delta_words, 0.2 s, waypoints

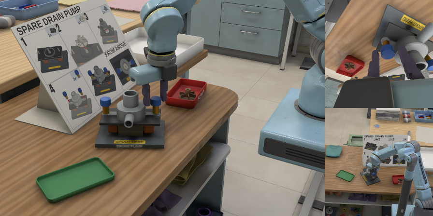R 0 437 913, 0 100 1, -84 1 -55, 37. Camera 547, 0 46 89, 100 -1 0

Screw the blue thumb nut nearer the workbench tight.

R left 5 away 3 ccw 20
